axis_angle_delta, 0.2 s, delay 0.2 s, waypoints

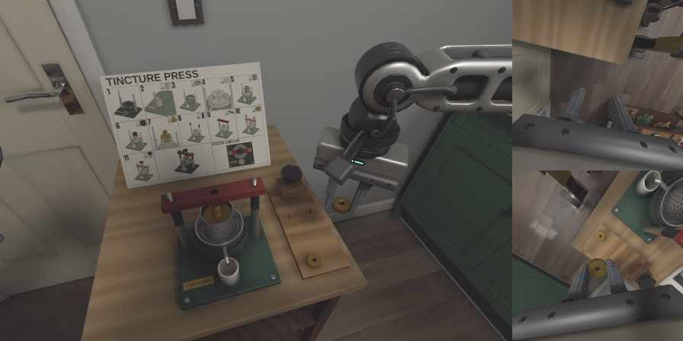R 341 -229 998, 0 0 -100, 64 77 0, 29. L 369 284 1018, 0 0 -100, -100 0 0, 44. Base. Camera 120 -22 1317, 71 -19 -68, -26 -97 0

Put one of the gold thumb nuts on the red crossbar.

right position: 4.6 6.3 4.4; rotation: 0.00 0.00 1.00 32.3; gripper: 2.1
left position: 0.0 0.0 0.0; rotation: 0.88 0.28 -0.38 0.1
base: -0.1 0.0 0.0
